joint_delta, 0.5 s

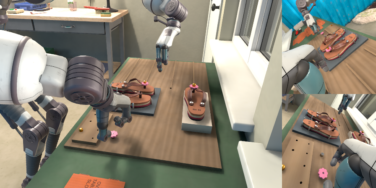R joints 97 71 -84 94 -65 53 118, 677 -394 43, 0 1 -100, 33 94 0, 26, tips 24 26 133, 25 90 135, 8 54 92. L joints 117 38 -102 86 123 -54 -64, 752 67 101, 1 -1 -100, 13 99 -1, 47, tips 21 -12 154, 21 -104 155, 9 -54 93. Torso joints 412. Base. Camera 880 -910 464, -21 86 -47, 97 23 0

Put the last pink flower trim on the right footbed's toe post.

R483496497505498488483501t500500500i500500500m500500500 L500500500500500500500501t500500500i501500500m500500500 B500500500
